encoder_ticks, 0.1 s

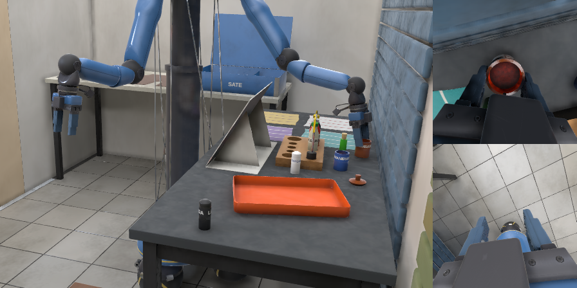R joints 56 16 91 0 -97 0, 356 -618 133, 10 -14 -99, -82 -57 0, 60. L joints 26 33 50 0 -69 0, 619 479 65, 23 11 -97, 44 -90 0, 57. Torso joints 771. Base. Camera 1957 -800 568, -86 41 -29, 42 91 4
2682,2229,3083,2050,944,2046,60,2346,2427,2622,2052,1265,2044,57,771,0,0,2048

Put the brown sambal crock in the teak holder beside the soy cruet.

2682,2229,3082,2050,945,2045,60,2348,2405,2723,2054,1186,2036,51,771,0,0,2048
